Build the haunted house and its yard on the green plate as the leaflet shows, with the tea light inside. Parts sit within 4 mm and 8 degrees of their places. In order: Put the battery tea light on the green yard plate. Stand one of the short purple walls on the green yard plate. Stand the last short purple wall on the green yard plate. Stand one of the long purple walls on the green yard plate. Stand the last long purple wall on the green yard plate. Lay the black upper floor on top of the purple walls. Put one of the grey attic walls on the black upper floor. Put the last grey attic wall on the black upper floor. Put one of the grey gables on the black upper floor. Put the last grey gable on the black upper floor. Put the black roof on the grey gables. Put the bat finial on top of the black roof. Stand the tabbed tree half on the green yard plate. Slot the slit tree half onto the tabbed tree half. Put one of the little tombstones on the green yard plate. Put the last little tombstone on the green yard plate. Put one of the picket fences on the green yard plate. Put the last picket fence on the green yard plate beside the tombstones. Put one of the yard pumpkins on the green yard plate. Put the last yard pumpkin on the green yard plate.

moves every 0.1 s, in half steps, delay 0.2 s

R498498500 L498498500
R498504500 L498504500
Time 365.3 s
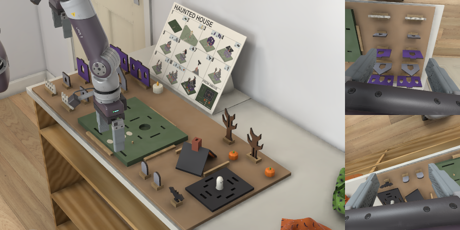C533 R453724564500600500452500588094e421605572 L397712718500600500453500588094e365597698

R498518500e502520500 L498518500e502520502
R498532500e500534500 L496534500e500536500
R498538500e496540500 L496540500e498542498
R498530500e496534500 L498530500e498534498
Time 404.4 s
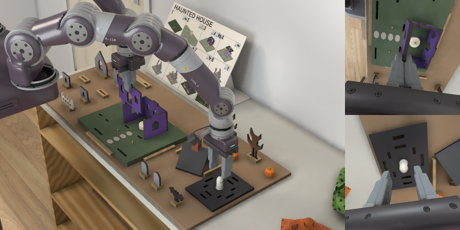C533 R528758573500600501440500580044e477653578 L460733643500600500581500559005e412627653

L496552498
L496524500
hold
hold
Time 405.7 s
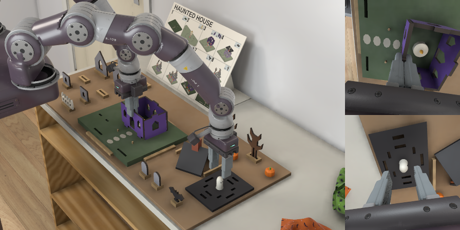C533 R528759573500600501440500580044e477653578 L462753642500600500581500559005e418643651

L496512500
hold
hold
R498510502 L498502500500500500523
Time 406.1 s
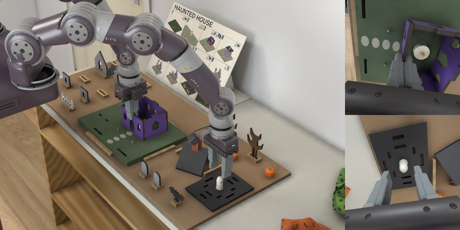C533 R528758573500600501440500580044e477653578 L461756642500600500581500559005e418645651

R499526506 L498498500
R499546506 L498482500
R498558504 L496462502
R496552502500500500500 L489450509
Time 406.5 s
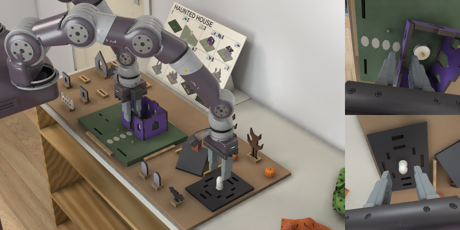C533 R528761573500600501440499580044e478655579 L461756642500600500581500559028e418645651

R496536500 L480448522
R498516500 L456464552
L430484580
L416504597
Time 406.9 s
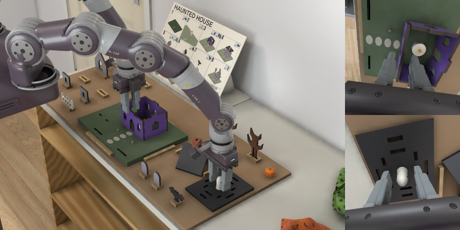C533 R528772574499600501440499580044e478666579 L460747644501600500581499559028e416637653

L410514604
L409520606
L409522606
L409524606
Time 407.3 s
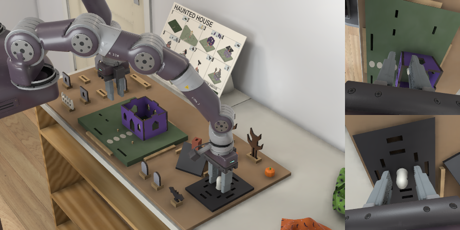C533 R528773574500600501440499580044e478667579 L445747663501600499581500559028e411629664

L408522604
L412522602
L418520593
L436516572
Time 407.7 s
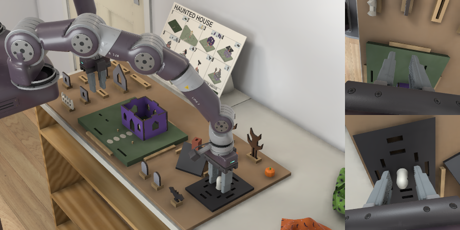C533 R528773574500600501440499580044e478667579 L427752685501600499581500559028e407629681

L458510546
L478504524
hold
hold
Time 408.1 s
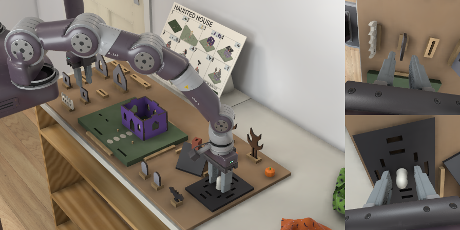C533 R528773574500600501440499580044e478667579 L414756700500600500581500559028e402630694

hold
hold
hold
hold
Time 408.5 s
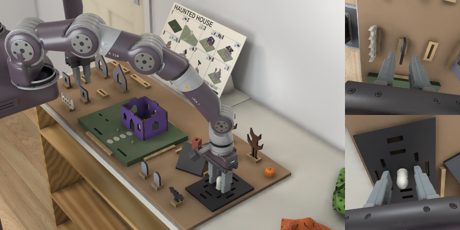C533 R528773574500600501440499580044e478667579 L413756701500600500581500559028e401631695

L498500502
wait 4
R496498500500500500460
R496498500500500500460
R496498500500500500467
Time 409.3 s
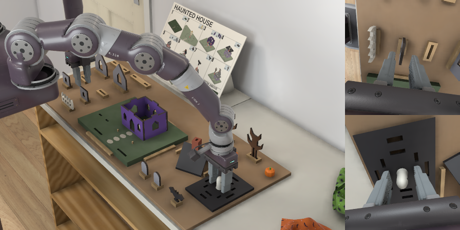C533 R528773574500600501440499580044e478667579 L413756701500600500581500559028e401631695

R498496500
R498488500
R498474500
R494448504
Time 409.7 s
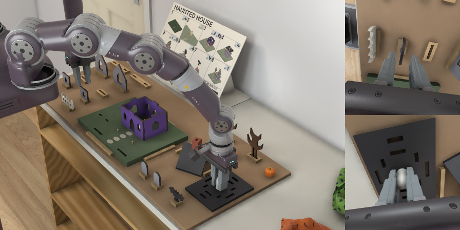C533 R528773574499600501440499580018e478667579 L413756701500600500581500559028e401631695

R489416511e500466502 Le508500505
R478398528
R460398554
R444414575500490500500
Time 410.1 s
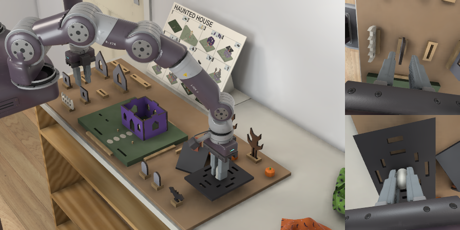C533 R527761575499600501440499580018e477658579 L413756701500600500581500559028e402631695

R435434588500474502500
R428452596500456502500
R426464601502442502500
R424472603502434502500
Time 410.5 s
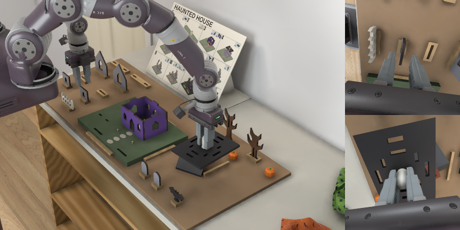C533 R516745591500600500431500573018e470638588 L413756701500600500581500559028e402631696

R422478603500428502500
R422484603500422500500
R420492603500418500500
R421496605500420500500
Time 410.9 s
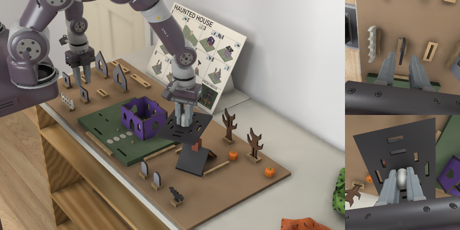C533 R501740611500600500405500533018e461627600 L413756701500600500581500559028e402631696

R421496605502422502500
R420496603502426502500
R422498603502432502500
R430504594502444500500
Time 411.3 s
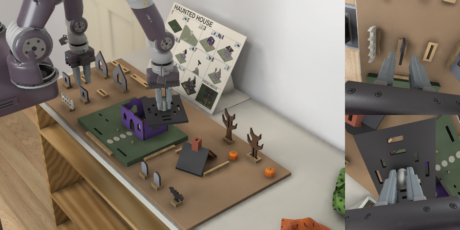C533 R485740632500600500403500477018e453623614 L413756701500600500581500559028e402631696

R442514577502458500500
R458524552502472502500
R480530526
R493526507500496500500
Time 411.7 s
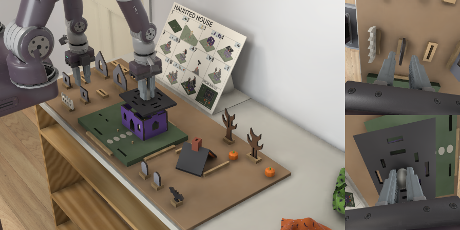C533 R472741650501600500417500444018e445623626 L413756701500600500581500559028e402631696

hold
hold
hold
hold
